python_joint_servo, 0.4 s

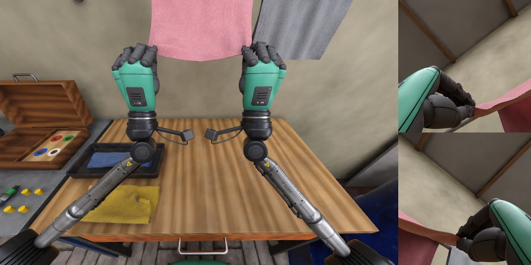R joints 24 26 -31 126 -107 -40 107, 495 -112 1246, 93 1 37, -37 2 93, 0, tips 15 45 124, 22 53 126, 4 49 126, -13 47 121, -28 49 109. L joints 29 32 -37 127 -100 -48 105, 493 110 1245, 93 -1 37, 37 0 -93, 0, tips 17 -44 125, 23 -54 127, 7 -46 125, -13 -47 122, -28 -49 110. Torso joints 250. Base. Head 0 34. Camera 140 0 1311, 75 0 -66, 0 -100 0
right.servo_j([0.418, 0.448, -0.537, 2.205, -1.866, -0.701, 1.865])
right.gripper.move(0.000)
right.move_thumb(0.015, 0.045, 0.124)
right.move_index(0.022, 0.053, 0.126)
right.move_middle(0.004, 0.049, 0.126)
right.move_ring(-0.013, 0.047, 0.121)
right.move_little(-0.028, 0.049, 0.109)
left.servo_j([0.507, 0.563, -0.644, 2.210, -1.748, -0.836, 1.824])
left.gripper.move(0.000)
left.move_thumb(0.017, -0.044, 0.125)
left.move_index(0.023, -0.054, 0.127)
left.move_middle(0.007, -0.046, 0.125)
left.move_ring(-0.013, -0.047, 0.122)
left.move_little(-0.028, -0.049, 0.110)
torso.move(0.250)
base.move(0.000, 0.000, 0.000)
head.move(-0.001, 0.601)

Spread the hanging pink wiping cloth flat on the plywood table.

right.servo_j([0.413, 0.449, -0.536, 2.215, -1.865, -0.701, 1.859])
right.move_thumb(0.020, 0.077, 0.107)
right.move_index(0.019, 0.032, 0.116)
right.move_middle(0.005, 0.038, 0.120)
left.servo_j([0.502, 0.565, -0.643, 2.221, -1.747, -0.837, 1.818])
left.move_thumb(0.020, -0.078, 0.107)
left.move_index(0.019, -0.032, 0.116)
left.move_middle(0.005, -0.038, 0.120)
base.move(-0.003, 0.000, 0.000)
